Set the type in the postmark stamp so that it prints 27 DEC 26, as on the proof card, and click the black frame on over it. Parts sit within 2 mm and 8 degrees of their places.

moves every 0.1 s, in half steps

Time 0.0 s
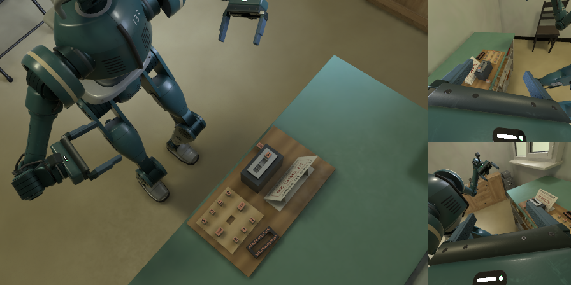C564 R413742369576520562563506422110e339792364 L499748448473538412416536541110e490785538

hold
B505500500
B516499500
B531498500
B545497500
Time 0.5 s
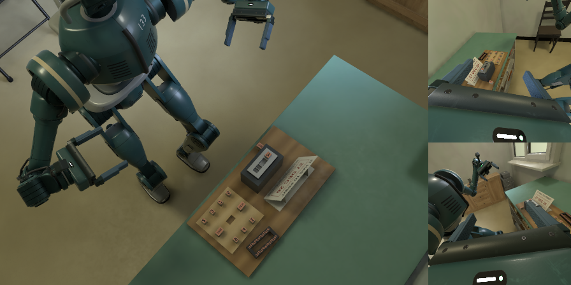C564 R420742363576520562563506422110e344792359 L505748441473538412416536541110e495785534

B553497500
B555497500
B552497500
B544497500
B532498500
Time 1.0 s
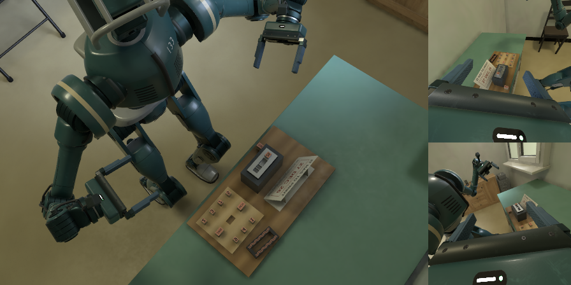C564 R440742342575520563563506422110e364792339 L526749421473538412416535542110e515785514

B516499500
hold
hold
hold
hold
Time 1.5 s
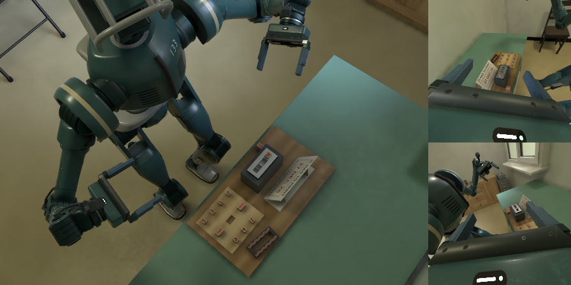C564 R441742341576520563563506422110e367792336 L527748420473538412416536541110e518785511

hold
hold
L500520490506494501460
L502542479513486502460
L502564467525474506460
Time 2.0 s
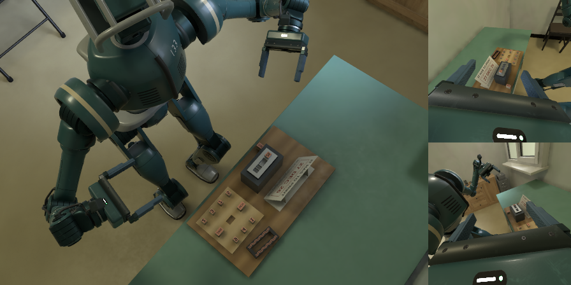C564 R441742341576520563563506422110e367792336 L527755417479544413413532537095e517785512

L503580459536460510460
L502586455541452515460
L501584457542448519460e551458479
L499580462538444520460e550496440
L497580462532440521463e540526414
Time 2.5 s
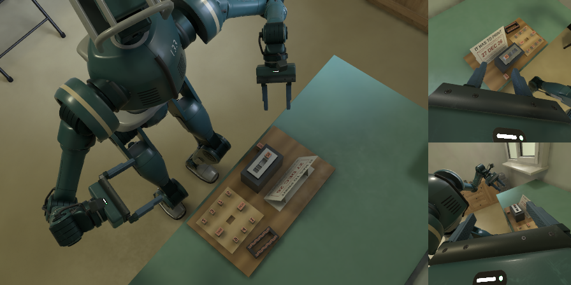C564 R441742341576520562563506422110e367792336 L527776406504571429401511504054e527777509

L491586463526438520500
L483590464519436517500
L475594472510436510500
L467594484502440502500
L463582498500450498500e460546479
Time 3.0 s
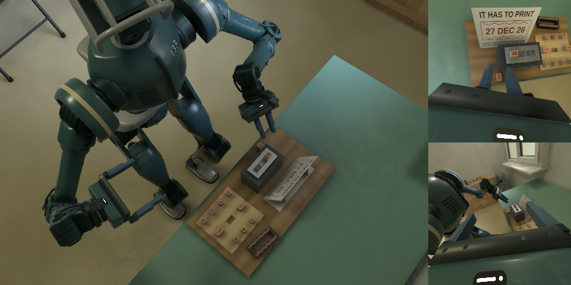C564 R441742341576520562563506422110e367792336 L521803398532582452417501445026e523793488

L467566506498462498500e493508493
L477554506500474500500e542460495
L485550505500480500500e574424485
L493548505500484500500e575416475
L501546504500488502500e558428469
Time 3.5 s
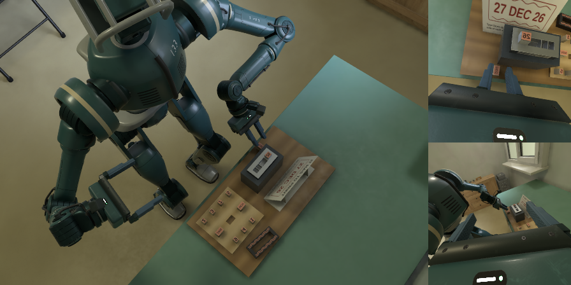C564 R441742341576520562563506422110e367792336 L516817399543580459430501429026e533782483

L503536504502492502500e536450475
L500518502e516476487
L500506500
L500500500500500502500
L500500500
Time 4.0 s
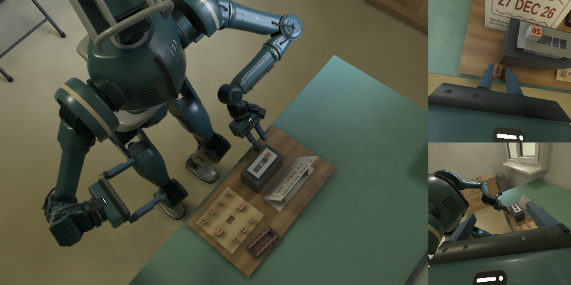C564 R441742341576520563563506422110e367792336 L517821399544581461433501426026e538776480

L500508500e504496497
L505522495498500502500e509484494
L507530493e516474485
L504530497e518466476
L502522502e516466477
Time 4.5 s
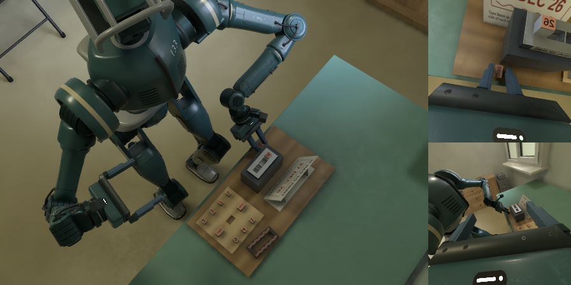C564 R441742341576520562563506422110e367792336 L518828398543581461433500426026e541771477

hold
L500502500
hold
L500500500500500500474
hold
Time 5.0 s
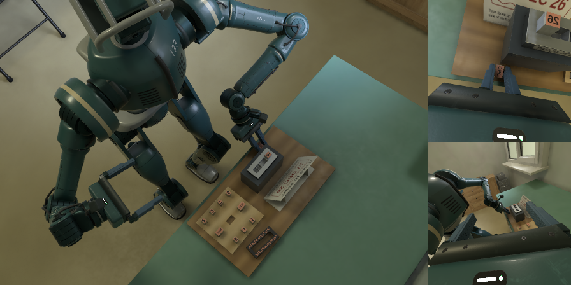C564 R441742341576520563563506422110e367792336 L518828399543581461433499426017e542768475

hold
hold
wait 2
L500478500
L500454502500506500500
L493436507500540500500
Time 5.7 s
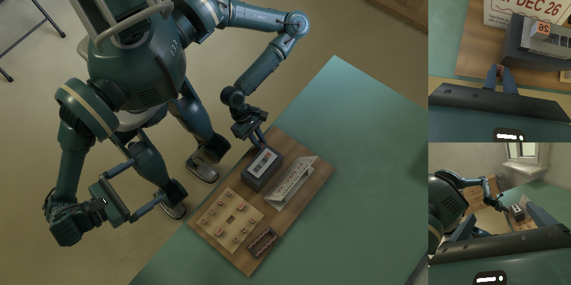C564 R441742341576520563563506422110e367792336 L518824399542581460432499427015e543766476

L486426513500576500500
L486424513500584502500e499404600
L491428504500580502500e490414581
L495438485500576502500e492430548
L502448465500574502500e502446510
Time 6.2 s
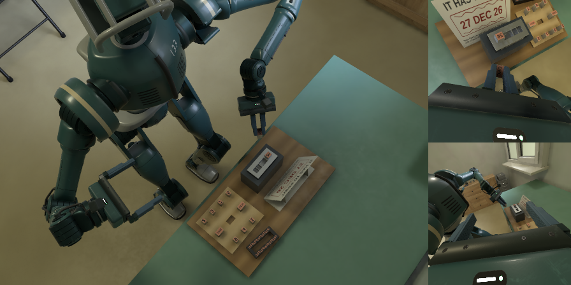C564 R441742341576520562563506422110e367792336 L515804400505582443400500491015e543744497

L505464448500572500500
L505476436500572500500
L504486430500568500500
L503492428498562500500
L502500443498548502500
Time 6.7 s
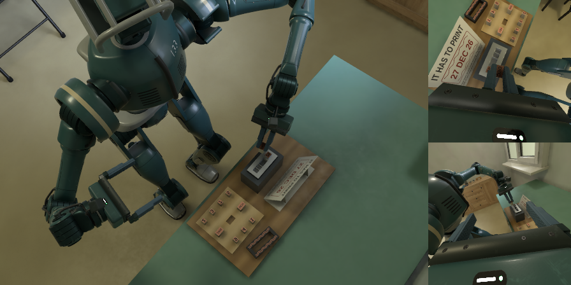C564 R441742341576520562563506422110e367792336 L516798382469582451415500553015e547739481

L501506461498532502500
L499512482498516500500
L499514494500506498500
L500510500
hold
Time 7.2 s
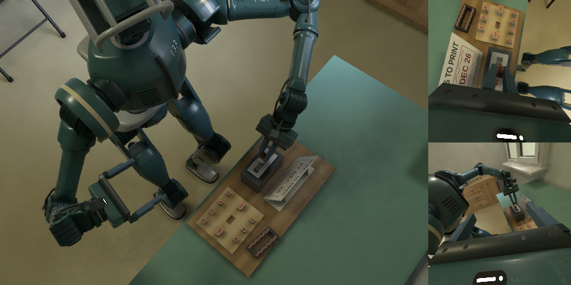C564 R441742341576520562563506422110e367792336 L516800377462582456424500565015e548742473

hold
hold
hold
L500512500498498500500
L500524500496498499500
L500526500
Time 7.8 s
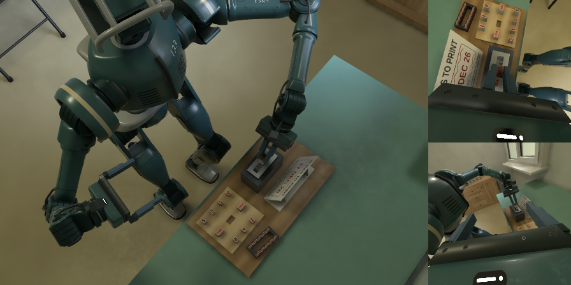C564 R441742341576520563563506422110e367792336 L516804377463581455424501564015e548743474

L500524500
L500522500
L500520500
L500512500
hold
hold
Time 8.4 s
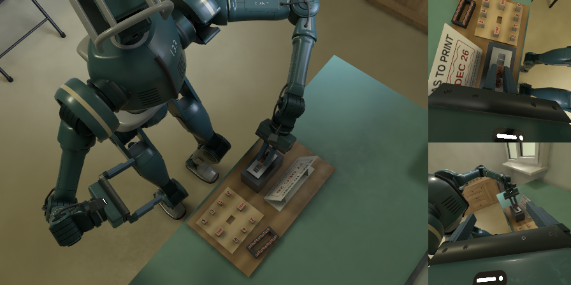C564 R441742341576520562563506422110e367792336 L516808377463581454424501564015e548745473

L500502500500500500511
hold
hold
hold
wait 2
R511520502498498502460 L500484500
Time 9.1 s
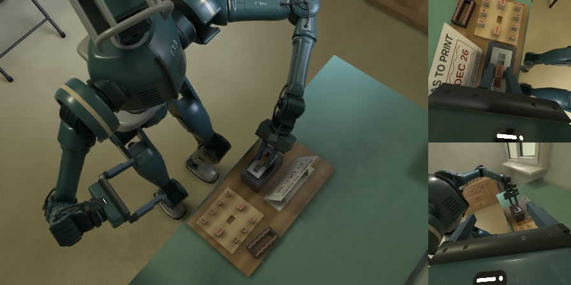C564 R441742341576520563563506422110e367792336 L516808377463581454424501564026e548746473

R523546506495498505460 L502470502500500500534
R536572510490496510460 L513464516498494500500
R547592512484494515460 L524460534498486502500
R553604513479492520460 L538450552498476502500e490472579
R555610513478492522460 L546444563496468503500e480470595
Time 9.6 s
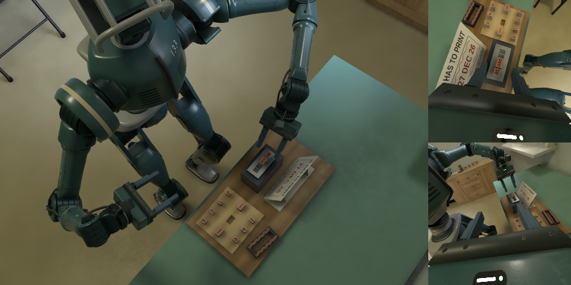C564 R452762344569535563566505425068e368795339 L521798384467580450417501556057e547741485

R555612515474492523460 L551442570494462503500e470478603
R555610515472490523467 L554444574496460503500e461488602
R555610513472490523500 L551448570496464503500e456488595
R555610511472490523500 L546454563496470503500e457494579
R555610511471490521500 L535468549498480502500
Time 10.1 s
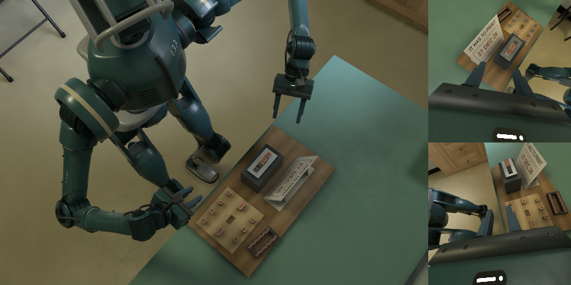C564 R468793347552563557572503431026e376795335 L535783403485577438403501524060e537737511

R553608511473492519500e553514501 L524480534498488500500
R551602511477494516500e552518509 L513492518
R546594510480494514500e547516512 L505498505
R536574506485496509500e535512512
R525550504491498504500
